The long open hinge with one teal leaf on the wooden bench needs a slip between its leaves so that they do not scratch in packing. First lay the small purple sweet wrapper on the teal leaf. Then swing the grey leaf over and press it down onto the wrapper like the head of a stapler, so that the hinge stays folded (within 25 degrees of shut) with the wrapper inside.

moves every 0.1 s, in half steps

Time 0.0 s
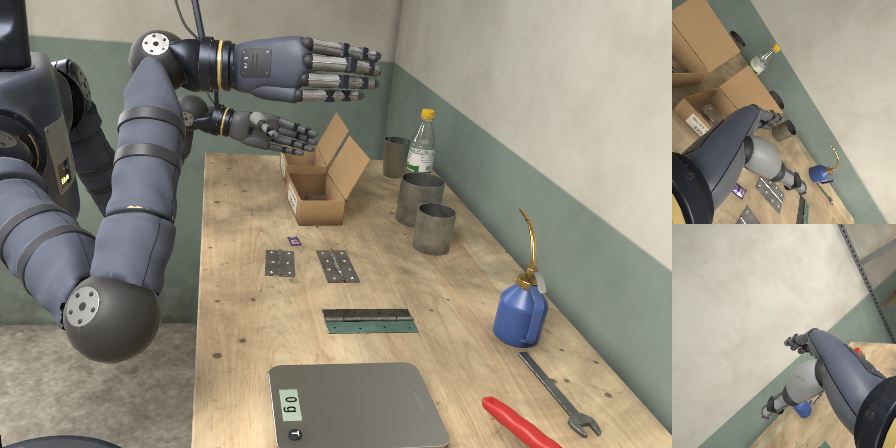C524 R508534457576517562564473428096t515488623i521606624m504606625r487607622l472604602e455592390 L490590560577505436438482424096t515512623i521394624m504394625r487393622l472396602e398653581

hold
Rm500498500
Ri498500500m500481499r500489501l500498501
Ri496500500m500456485r500458494l502476507
Ri495500500m502445462r502437467l506446496
Rm502459456r503449447l507439468
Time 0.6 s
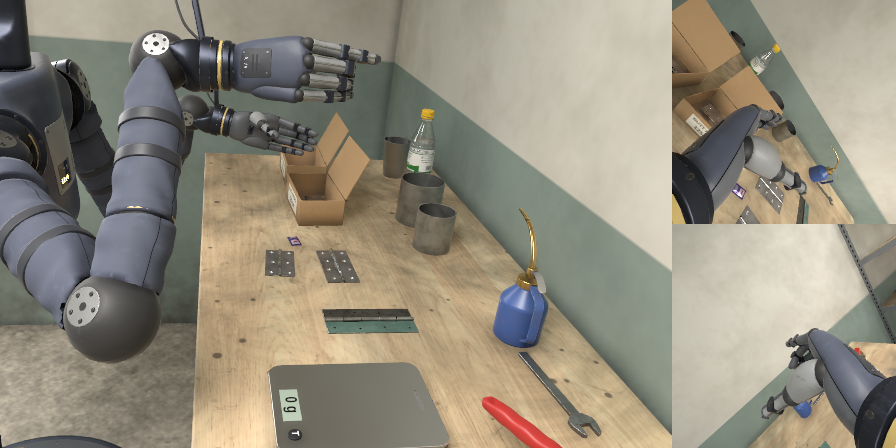C524 R508534457576517562564473428081t515488623i517606624m504561609r488563614l474577609e455592390 L490590560577505436438482424096t515512623i521394624m504394625r487393622l472396602e398653581

Ri498500500m502482469r502476456l505461455
Rr501496479l501489465 L500500500
Rm500499494l500501484
Rt500501500i499500500m500500495r500501496
R498506508496498501500t500504501i500496501r500501496l501500497 L497500512500496500500
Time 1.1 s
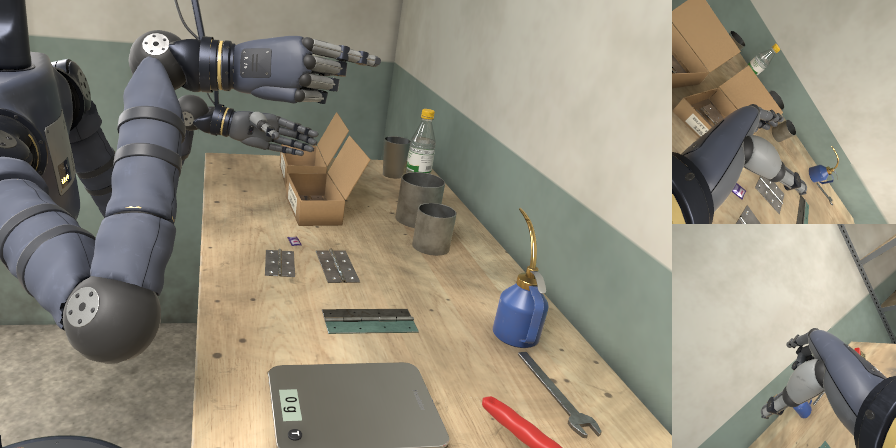C524 R508535457576517562564473428071t515489623i515605624m506544575r490540568l478539561e455592390 L490590560577505436438482424096t515512623i521394624m504394625r487393622l472396602e398653581

R495518521491494504500t500510503i500490503m500499497r500500496l501500497 L493500531500492500500
R492530537484490507500t500502501i500498501m500500499r500500499l500500499 L490500553500488500500
R491540549479488510500i499500500 L489498569500482500500
R490548557475486511500t500499499i500501499m500500501 L485500579500478500500
R489552559473484512500t500499500i500501500m500500501 L482500582500478500500e475498521
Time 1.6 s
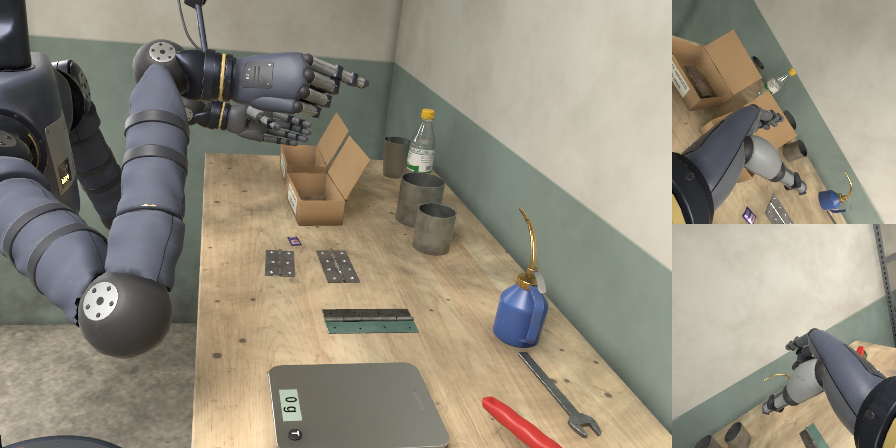C524 R505546470567535565574466442063t515493624i515599626m506543574r490540566l478539560e457593393 L487590578586505449451482415096t515512623i521394624m504394625r487393622l472396602e394653584

R489552561473484512500t500501500i501500500 L480500582500478500500
R489552561473484512500t500509502i500494501m500500499r500501499l501500499 L476500581500478500500
R488554563473484512500t500505500i500500499m501500500r500501500l501500500e522494529 L472500580500478500500
R488554563473484512500t500503500i500501499e523492534 L471500576500478500500
R489554561473484512500t500500499i500506498m500500501e524494540 L476500564500482500500
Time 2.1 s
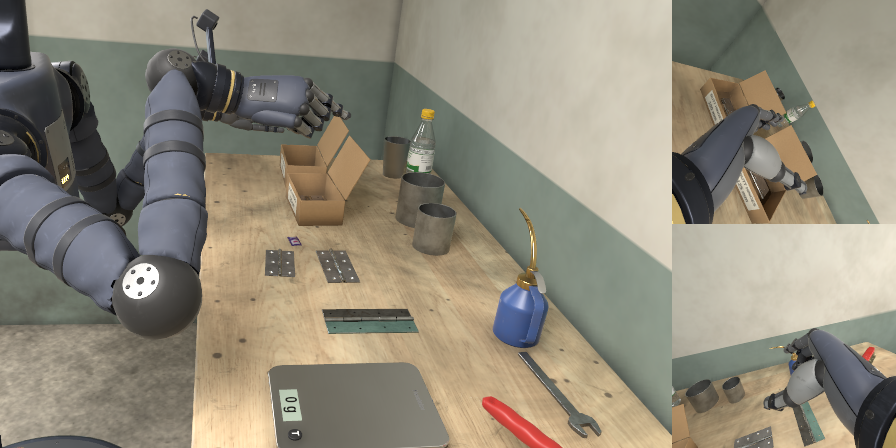C524 R501562487552559562585463463055t515498625i515593627m507543574r490541566l479539560e463592401 L481590601594505468469482407096t515512623i521394624m504394625r487393622l472396602e387653589

R489552561473484512500t500502499i500504498e526496542 L481500551500486500500
R490554563473484512500t500503500i500498498e525496544 L487500532500490500500
R490552563473484512500t500504500 L495500513
R488554563473484512500t500505498i500509498
R488554563473484512500t500504497
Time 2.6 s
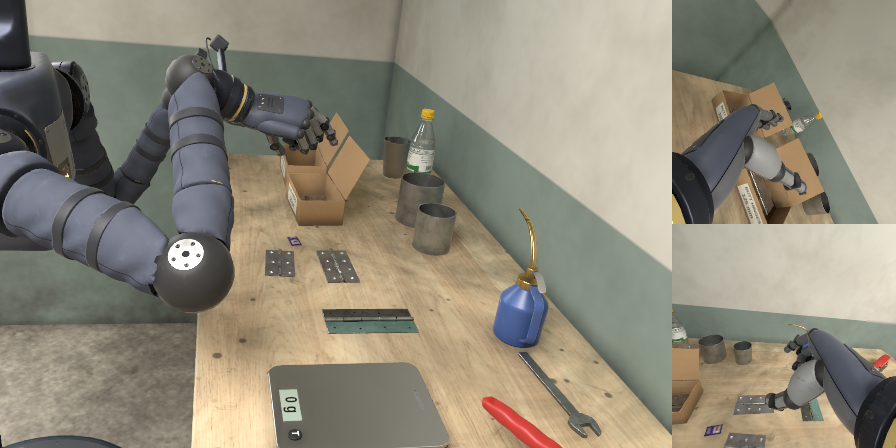C524 R497578504535579550594467487052t516504624i515598626m506543575r490541566l479539560e470591414 L479590607596505473474482405096t515512623i521394624m504394625r487393622l472396602e385653590

R488554563473486512500t500505494
R488554563475486513500t500505495i500498500
R490554565475484513500t500509502i500489502m500500498r500500498l500500499
R490554563473484512500t500498502i500498500m500500499r500499500l500500499e514492558
R489556561473484512500t500501495i500496498l499500500
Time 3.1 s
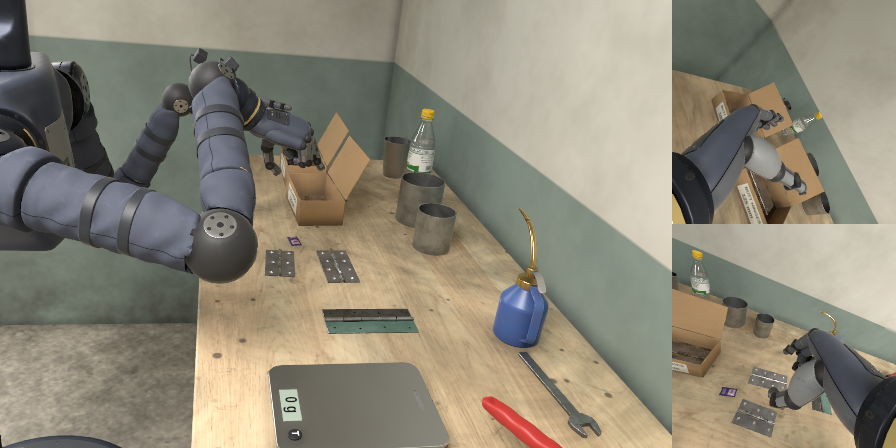C524 R494594521518593531597478508042t516510622i515591628m506543573r490540566l479539559e475590431 L479590607596505473474482405096t515512623i521394624m504394625r487393622l472396602e385653589

R489558559473484512500t500501490m500500501r500500501l500500501
R490560557475484511500t500505489
R490560553477486511500t500503492i500493488e503496552
R491562549477486511500t501505494i501488482e503480542
R492560545479488510500t501506496i501490484e504470540
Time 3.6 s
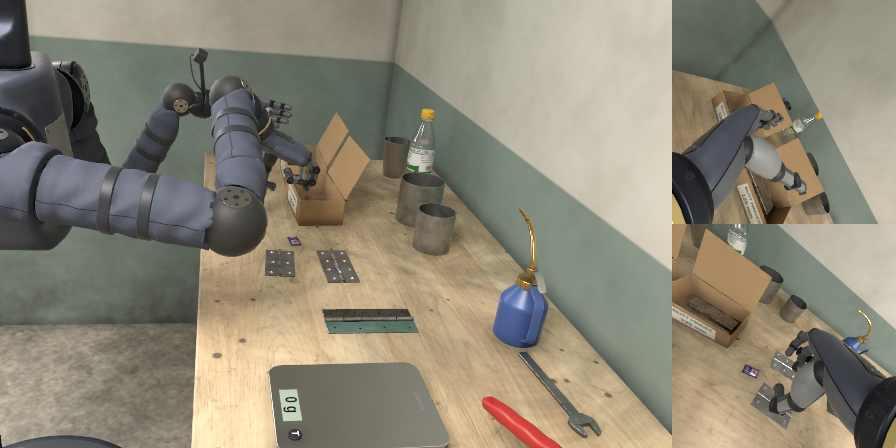C524 R491611535504599509597494525030t516516608i516579612m506543574r490540566l479539560e477588446 L479590607596505473474482405096t515512623i521394624m504394625r487393622l472396602e385653589

R494554536482490506500t500503498i501492492 Le499500504
R496542528487492505500t500503499i500497498
R496526518493494505500i500497499l500500499
R497512505t500506499i500496499m500500497r500500497l500500497
R500502500t500501500i500499500m500501500r499500500l501500500
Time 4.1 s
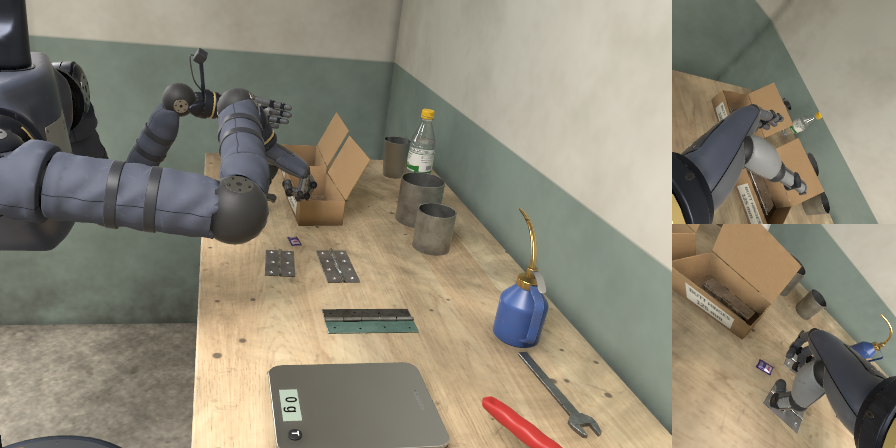C524 R490619540500600501595500531021t516522606i517572607m506543573r490540565l479539558e476587453 L479590607596505473474482405096t515512623i521394624m504394625r487393622l472396602e385653590

R500500500498500500500t500501500i500498500m500500499r500500499l501500500
Rt500497501i500501501m500500502r500500501l500500501
R500500500500500500500t500501500i500498500m500499500
Rt500499500i500501500m500500501r500500501
Ri500501500
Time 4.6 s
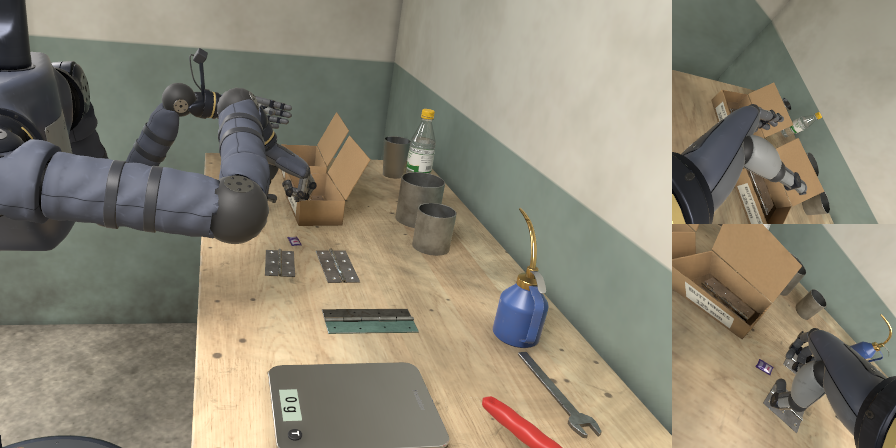C524 R490619540500600500595500531021t516521606i517572607m506543574r490540566l478539559e476587454 L479590607596505473474482405096t515512623i521394624m504394625r487393622l472396602e385653590

hold
R502510500
R508526502
R514544503
R518558504
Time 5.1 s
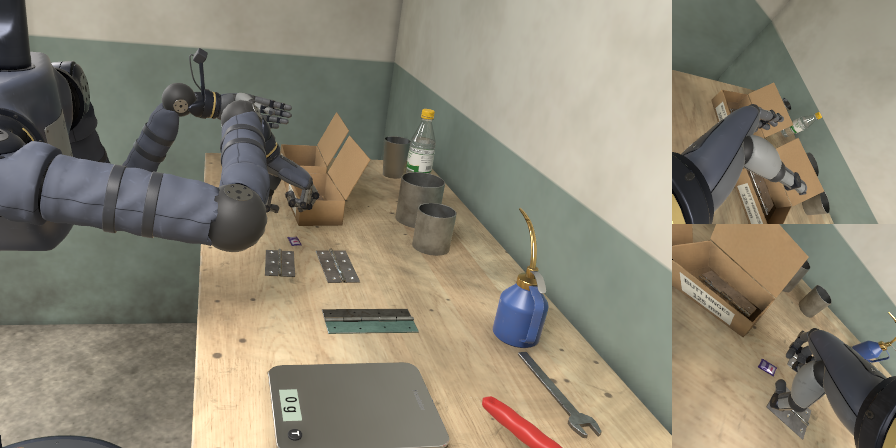C524 R491625541500600500595500531023t516521606i517573607m506544574r490540566l478539559e476590453 L479590607596505473474482405096t515512623i521394624m504394625r487393622l472396602e385653590

R518564504
R518560504
R513550505
R508536502
R504524501
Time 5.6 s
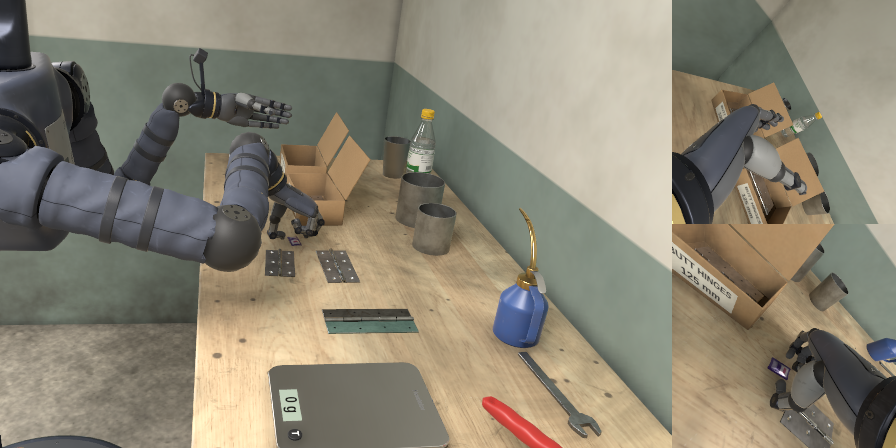C524 R495640542500600500595500531023t516521606i517573607m506544574r490540566l478539559e474598453 L479590607596505473474482405096t515512623i521394624m504394625r487393622l472396602e385653590

R502520500e499506496
R500518500e500500498
R500516500e498506498
R500514500e498508500
R500514500
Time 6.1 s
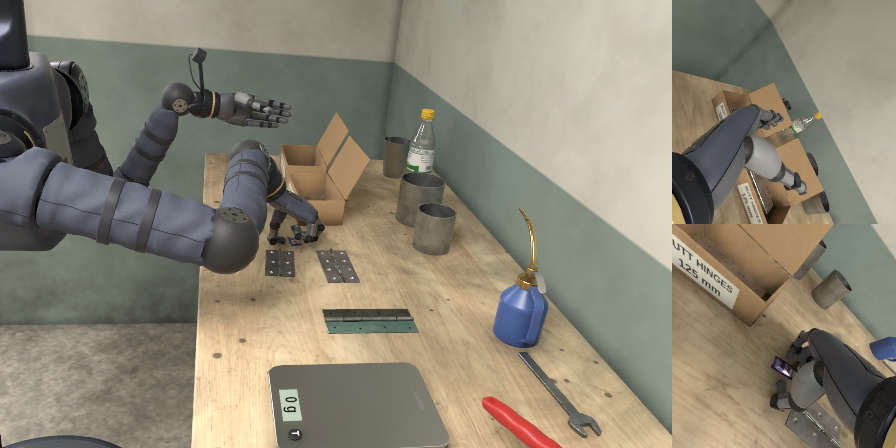C524 R496643542501600501595499531022t516521606i517573606m506544574r490540566l478539559e474599453 L478590606596505473474482405096t515512623i521394624m504394625r487393622l472396602e385653590

Ri500500502
Rt501500501
hold
R500510500
R500502500t501500501
R498500500t501505501i500496501
Ri500496501
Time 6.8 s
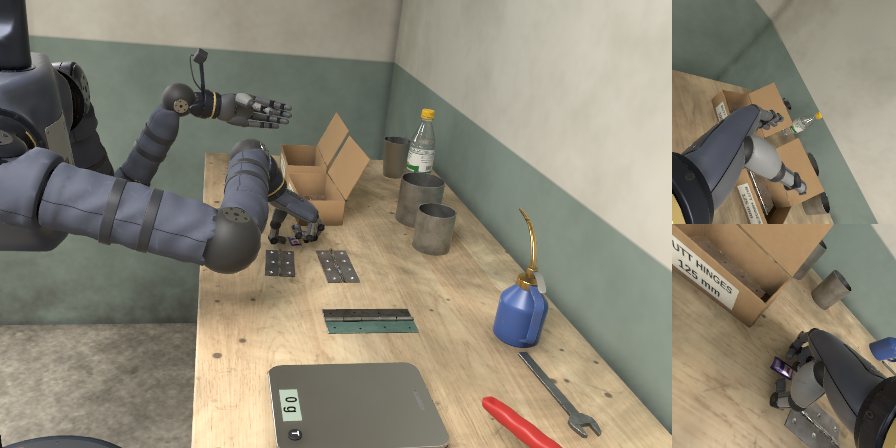C524 R496642542500600500595500531019t517523607i517571607m506544574r490540566l478539559e474599453 L479590607596505473474482405096t515512623i521394624m504394625r487393622l472396602e385653590

Ri500495501
Ri501495500
Rt500502499i501495500
Ri501495500
Rt500503500i500495500 L500500500
